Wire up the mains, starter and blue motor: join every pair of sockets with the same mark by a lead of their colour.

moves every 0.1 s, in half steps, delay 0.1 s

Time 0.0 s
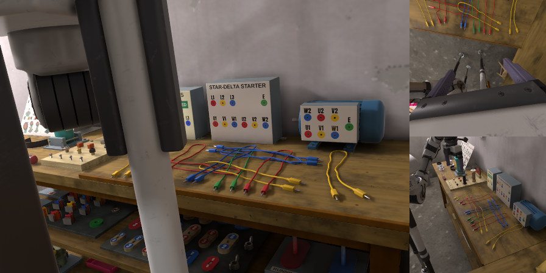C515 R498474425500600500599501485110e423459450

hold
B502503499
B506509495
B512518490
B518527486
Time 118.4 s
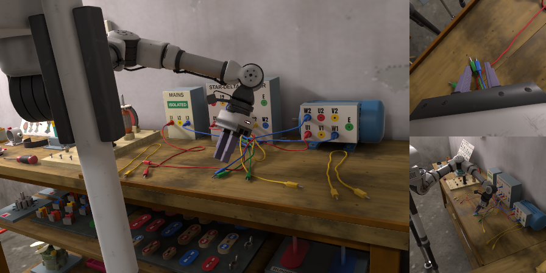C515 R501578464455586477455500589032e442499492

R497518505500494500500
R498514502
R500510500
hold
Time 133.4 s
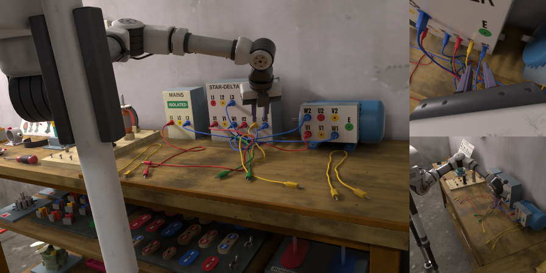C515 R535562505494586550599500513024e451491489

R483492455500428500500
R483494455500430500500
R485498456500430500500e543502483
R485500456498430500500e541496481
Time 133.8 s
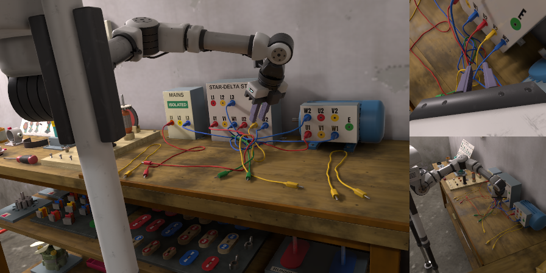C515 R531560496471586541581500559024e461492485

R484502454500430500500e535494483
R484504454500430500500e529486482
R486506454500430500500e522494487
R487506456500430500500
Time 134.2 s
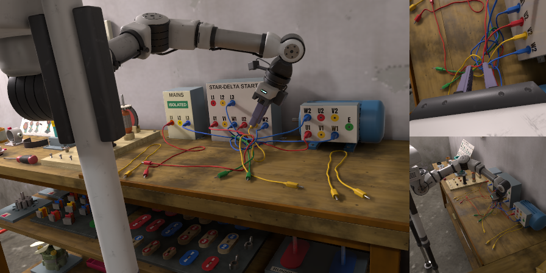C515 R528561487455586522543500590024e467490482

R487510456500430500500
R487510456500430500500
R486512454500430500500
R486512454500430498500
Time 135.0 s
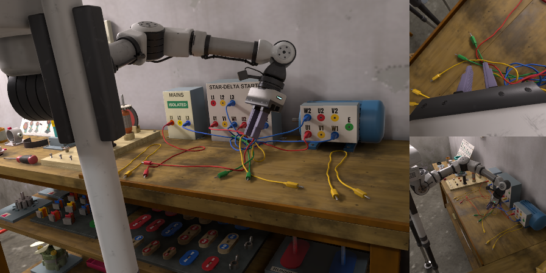C515 R523566468457587474448500585024e459496487

R487522456500430500500
R487524456498430500500
R487528458498432498500
R488528462500438498500
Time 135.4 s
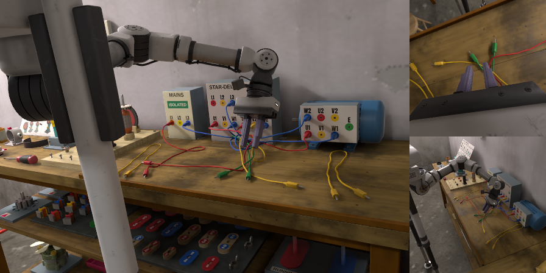C515 R520571459475586457414500550024e447496491

R489528467500446500500
R492526473500456500500
R495518485500474500500
hold
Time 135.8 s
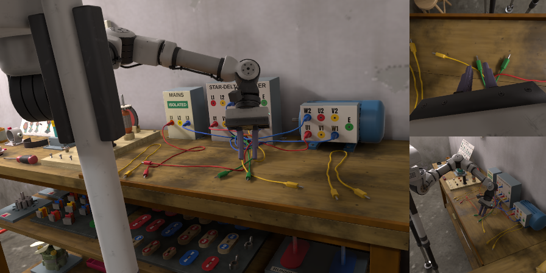C515 R518576453489587451402500522024e439496492

hold
hold
R498512498500500500496
R495524497
R495532497
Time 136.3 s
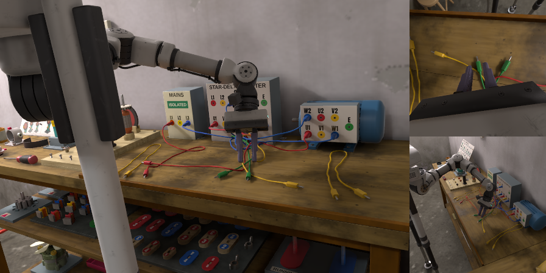C515 R518577453489587451402500521024e439497493

R498532500
R498528500
R498522500
R500516500
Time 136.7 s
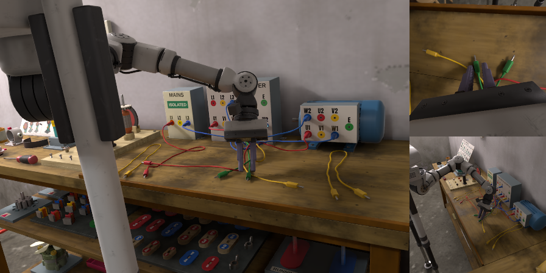C515 R517583453489587451402500521020e439500493

R500512500
R500506500
hold
R500502500500500500480
hold
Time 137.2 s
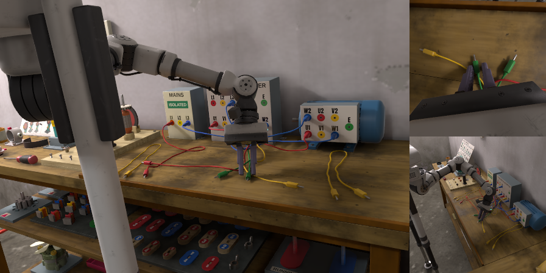C515 R517585453490587451402500521020e440501493

hold
hold
hold
hold
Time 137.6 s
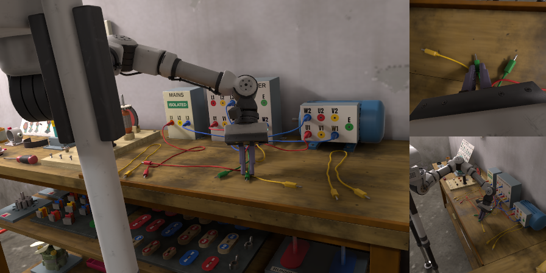C515 R517585453490587451402501521010e440501493

R498498500500502502500
R498486500500506502500
R500470500500512500500
R500460500500520500500
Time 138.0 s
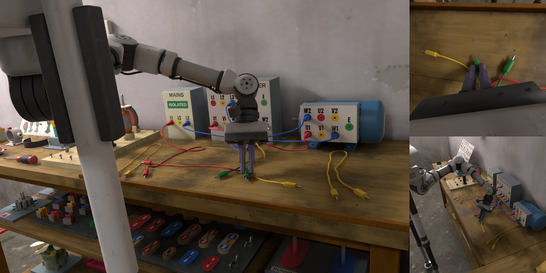C515 R517583453488587451403500524010e440501493

R500460500500526500500
R500464500500528500500
R500468500500528500500
R500480500500518500500
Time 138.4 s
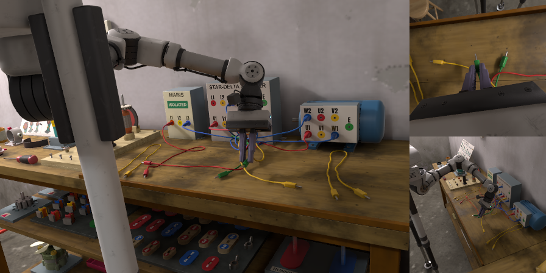C515 R517576453480587454409500541010e443497492

hold
R500500500
hold
R500496500500504500500
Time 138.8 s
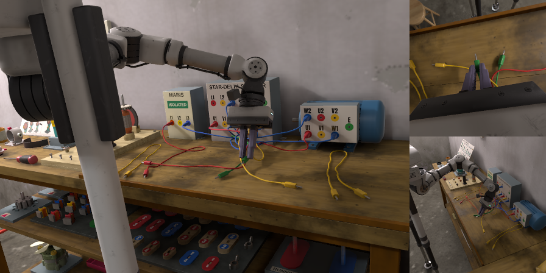C515 R517574453477587456411500546010e445496492

R502478508500518500500
R506456517500534500500
R508442527500550500500
R509438533500558500500
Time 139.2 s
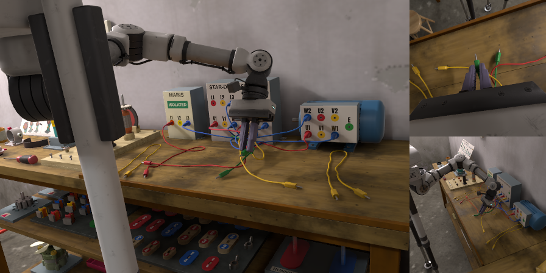C515 R518568455471587460419500559010e447495491

R510442539500564500500
R510446541500568502500
R511454543502570502500
R513458544500570500500
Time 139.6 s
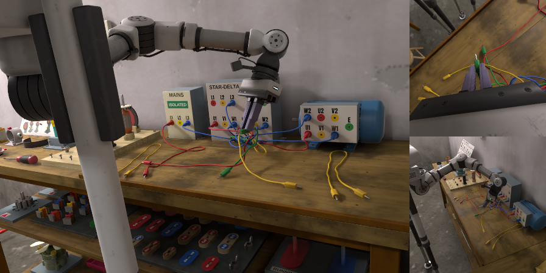C515 R520556463456587477454500589010e456491487

R512464547500570500500
R512468547500570500500e521474481
R514472546502572500500e514460479
R514474548500572500500e507464482
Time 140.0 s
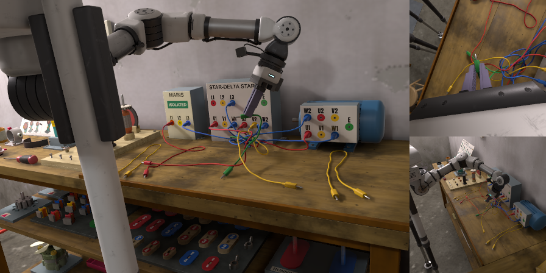C515 R523549474450587504509500600010e463485482

R514478548500570498500
R512482549500570498500
R512482549500570500500
R514484548500570500500
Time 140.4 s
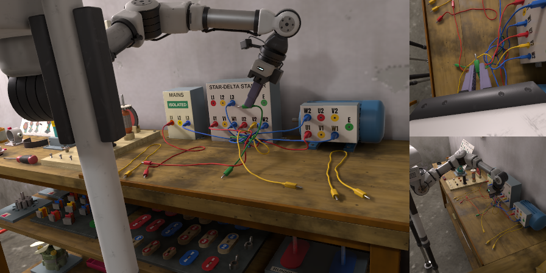C515 R525545483458587525550500587010e462482481

R514488548500570500500e468496513
R514490548500570500500e460500516
R514492546500570500500
R514494546500570500500
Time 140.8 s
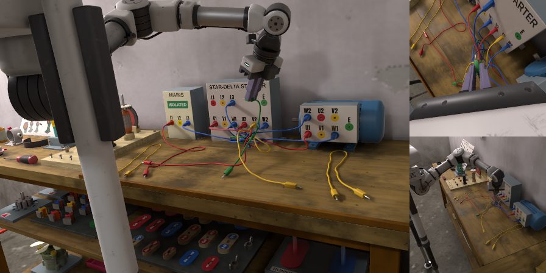C515 R528543494477587543588500547010e454480484

R513500544500570500500
R513506542498570500500e440522525
R512512540498570500500
R512518540500570500500
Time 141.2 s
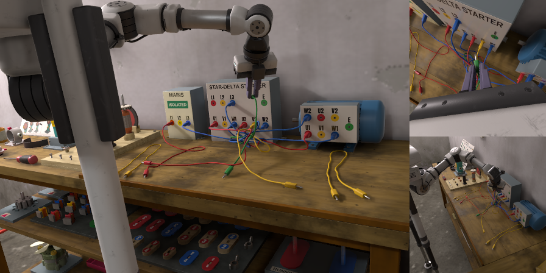C515 R531543502500587548600501499010e442483488

R511524534500566500500
R510532529500562500500
R508538521500552500500
R505538515500542500500
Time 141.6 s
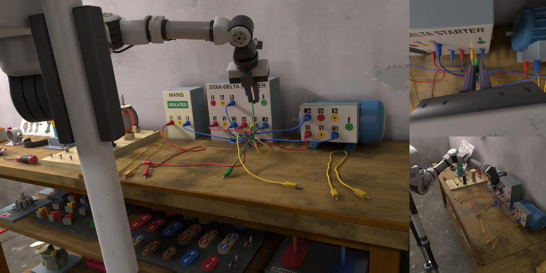C515 R533549508521587544590500457010e432488491

R504524507500524500500
R500510502
hold
hold
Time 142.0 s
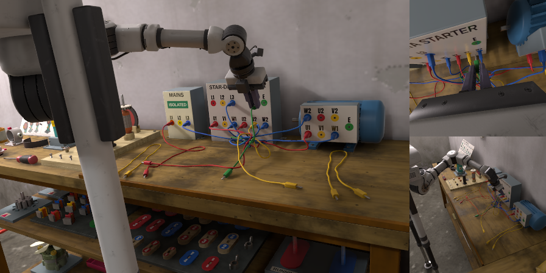C515 R534553509525587542585500447010e429490492

hold
R511496506
R523494512
R523496514
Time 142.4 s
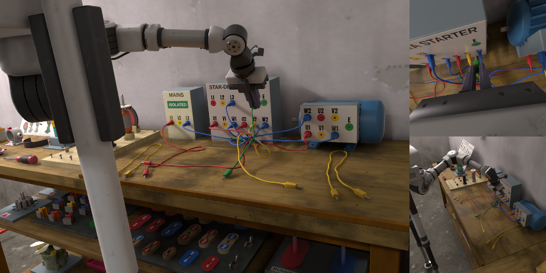C515 R535552510525587542585500448010e430490492

R515498513502500498500
R508498511
R506498509
R506498511
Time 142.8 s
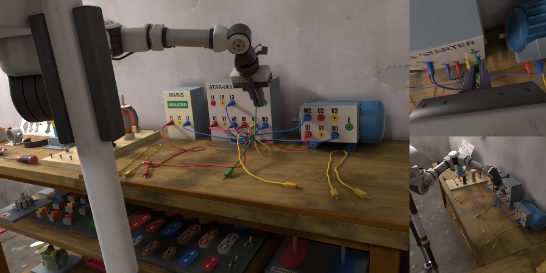C515 R538552512526587542585500448010e433491492

R507500513
R509500513
R509500514
R512502520
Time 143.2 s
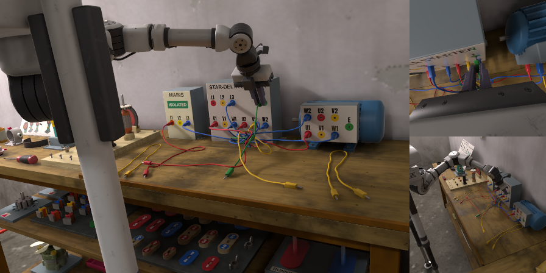C515 R539551514526587542585500448010e434491492

R515502523504500497500
R516504527
R518504529
R515504525
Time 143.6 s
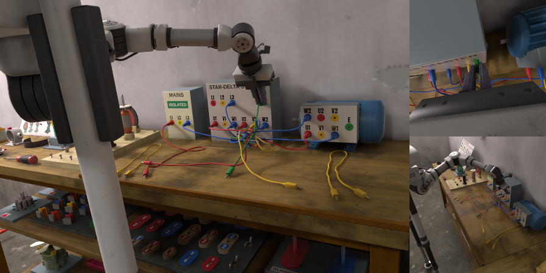C515 R540551516525587542585500448010e436492492

R513504524
R509504516
R504502509504502497500
R504502507
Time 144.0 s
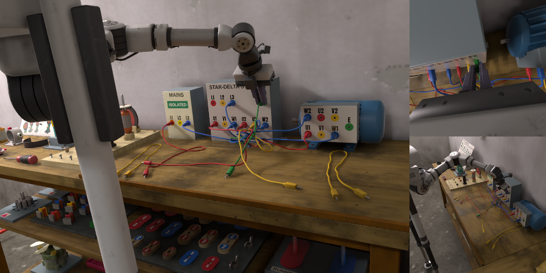C515 R540551516525587542585500448010e436492492

hold
hold
R506502507502500498514
hold
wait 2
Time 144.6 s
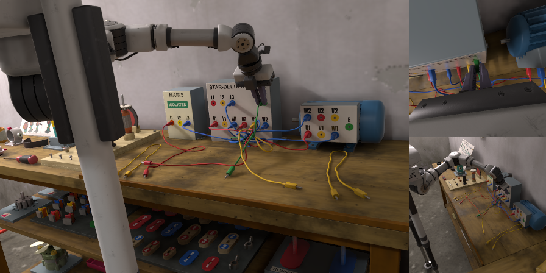C515 R540551516525587542585500448012e436492492

hold
hold
R497492495500492500500
R495482487500474500500
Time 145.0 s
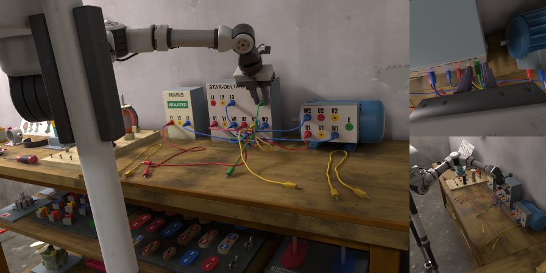C515 R541552517526587542585500448024e436492492

R495474475500458500500
R497472464500446500500
R497476458500438500500
R503482453500432500500
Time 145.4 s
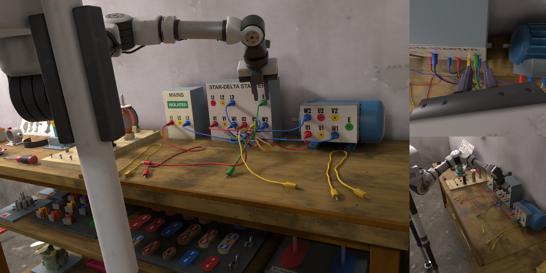C515 R540547511512587548597500477024e442488490

R506488448500430500500e579496476
R509492443500430500500e583508475
R510498441500430500500e582510471
R514504440500430500500
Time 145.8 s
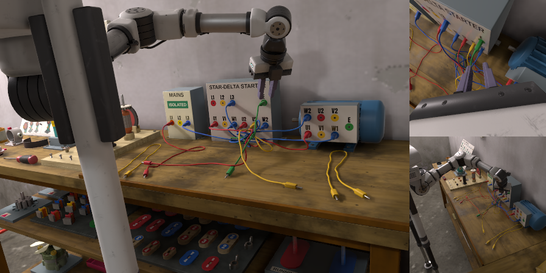C515 R541544501488587548597500525024e457486485

R516508440500430500500
R518510437500430500500e577504458
R519512435500430500500e572500455
R521512434500430500500e568498451
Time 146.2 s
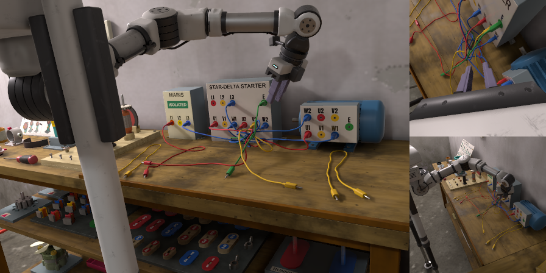C515 R544546488466587536573500569024e473488478

R521518434500430500500e560508455
R523518434500430500500e554508456
R523520432500430500500e548516464
R525522432500430500500e539528472
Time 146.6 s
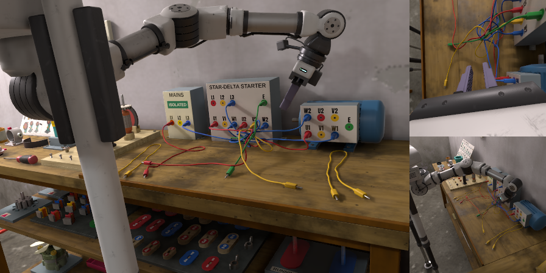C515 R549549475452587515531500595024e485489468

R525526432500430500500e531544483
R527526433500430500500e522540487
R525526434500430500500
R527526431500430500500
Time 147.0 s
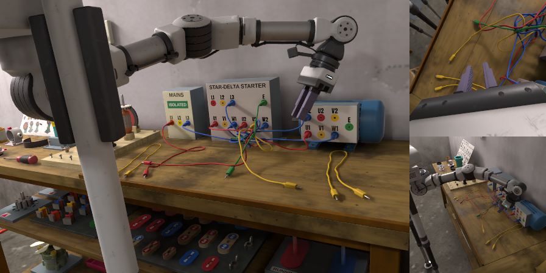C515 R555555459451587488476500597024e493497463

R527526431500430500500
R527526433500430500500
R525526434500430500500
R527528431500428498500
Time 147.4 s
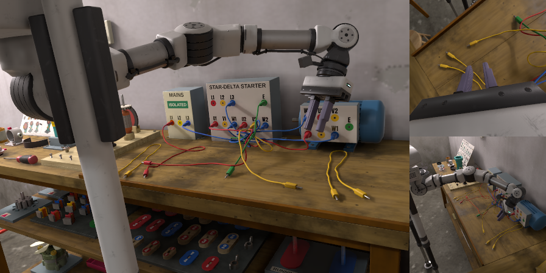C515 R559560447461586469437500578024e493500465

R527528433500428498500
R527530433500430500500
R526530436500430500500
R526532436500430500500
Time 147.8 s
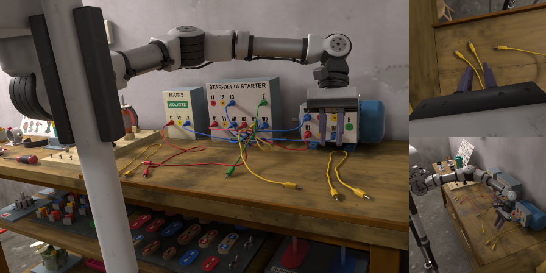C515 R565565432480586454408500539024e488502470

R524532438500430498500e473482520
R522534440500434498500
R520532447500442500500
R515530456500452500500
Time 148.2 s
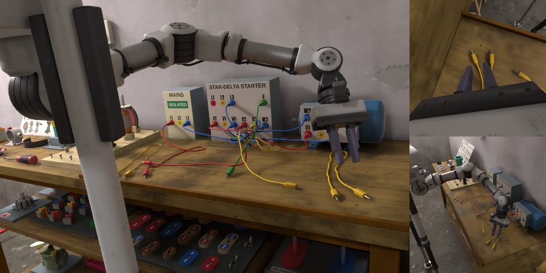C515 R570573418506586450401500487024e483498474

R510520471500466500500
R503510487
R502502498
hold
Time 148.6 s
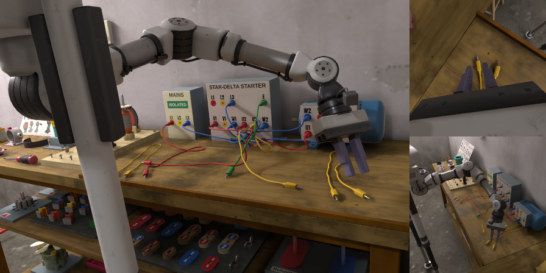C515 R571576415514586452404500472024e483496473

R500500500500500500500
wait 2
R500512500502504500500
R500526500502510500500
R500536498500510500500
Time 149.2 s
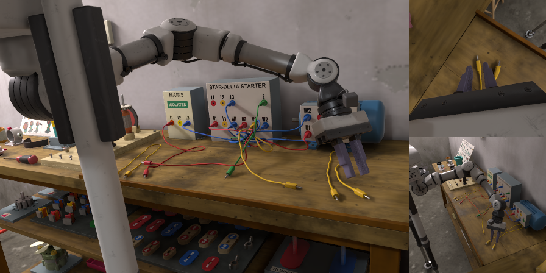C515 R571577415513587452403500474024e483497473

R500534500
R500530500500502500500
R500524500
R502518498
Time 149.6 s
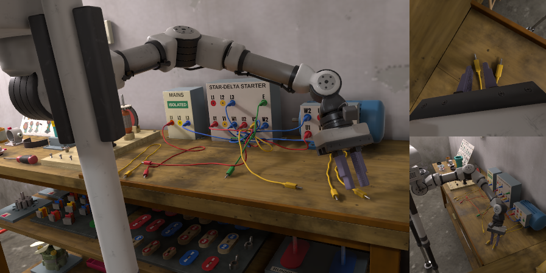C515 R571584415511587451403500478024e485501473

R502510500
R500506500
hold
hold
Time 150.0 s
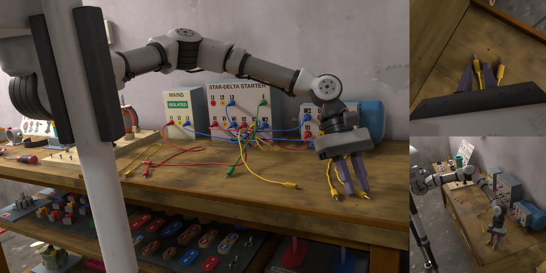C515 R571586414511587451403500478024e485503472

R500500500500500500476
hold
hold
hold
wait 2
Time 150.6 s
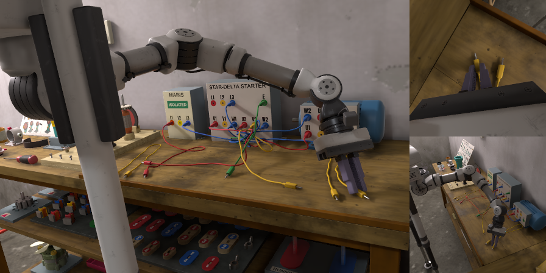C515 R571586414511587451403500478010e485503473

R500498500
R500484500500506500500
R500468500500512500500
R500460500500520500500
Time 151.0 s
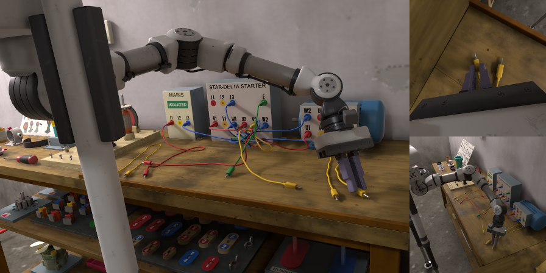C515 R571583414509587451402500482010e485502472

R498460500500526500500
R500464500500530500500
R500470500500528500500
R500482498498518500500
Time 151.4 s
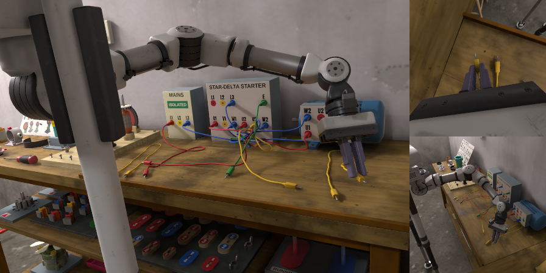C515 R571576415501587450400500498010e487502471

hold
hold
hold
R493490504502518500500
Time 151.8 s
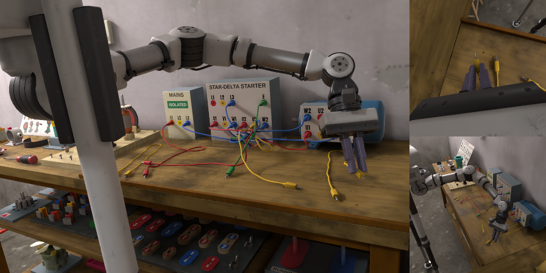C515 R571575414498586449400500504010e488502470

R483480508502536500500
R478474511500550500500
R476474513500558502500
R478474521500566502500
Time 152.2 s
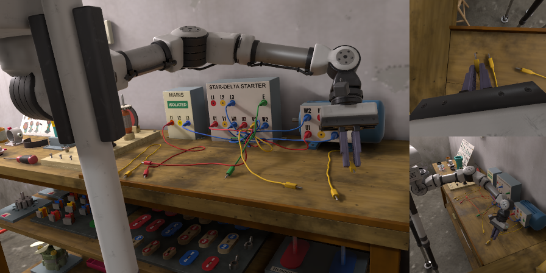C515 R567570417483587453406500535010e491502467

R481474524500568500500
R481478528500570500500
R482480530500570500500
R484482534500570502500
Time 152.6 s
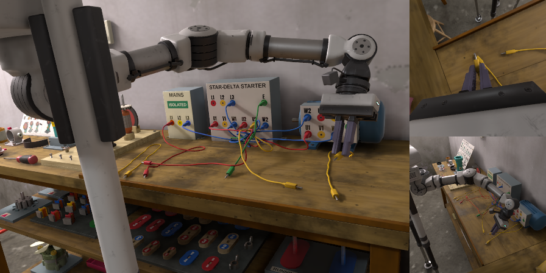C515 R564566421465587464429500571010e496503462

R487482535500570500500
R487484537502570500500
R490484539502570500500e513474473
R492486538500570500500e509468476
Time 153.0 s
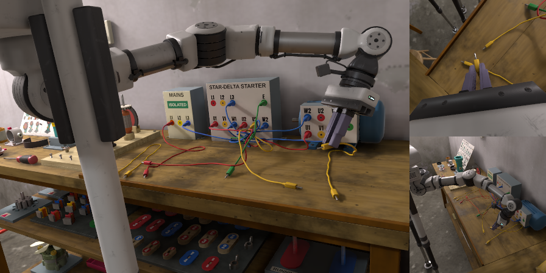C515 R561562430452587489477500597010e501500454

R492486540500570500500e503468485
R492488542500570500500
R493488544500570500500
R495488544500570500500
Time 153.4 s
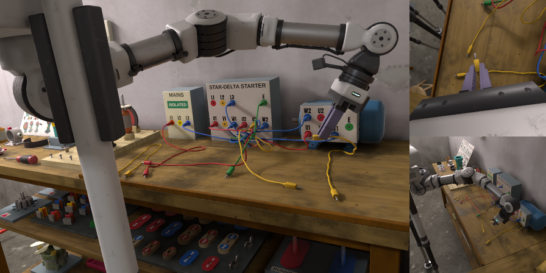C515 R559559439452587513527500596010e501494453

R495490544500570500500
R497494544500568500500
R499496545500568500500
R501498545500570500500
